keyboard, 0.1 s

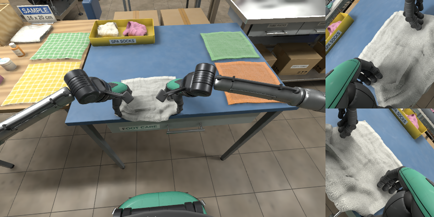R 43 450 339, 2 100 -4, -42 5 91, 57, tips 15 10 124, 21 82 125, 4 82 125, -13 84 121, -28 85 109. L -146 450 326, -1 100 -4, -27 -4 -96, 57, tips 15 -10 124, 21 -83 125, 4 -83 125, -13 -84 121, -28 -85 109. Base. Head -5 47. Camera 1268, 0 82 57, 100 0 0

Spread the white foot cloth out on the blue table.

R> s2 L> s2
